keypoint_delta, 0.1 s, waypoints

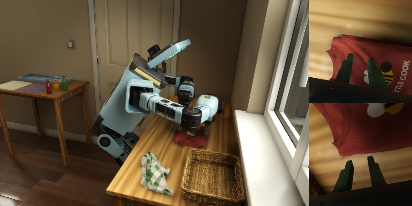R 337 659 1204, -5 99 -13, 35 14 92, 29. L 187 663 1270, -5 99 -12, 38 13 91, 29. Base. Camera 1508, 1 37 93, 100 -3 0

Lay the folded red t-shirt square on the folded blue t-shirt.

R499500499501501502501500502 L499500499502500503502501503 B514526486
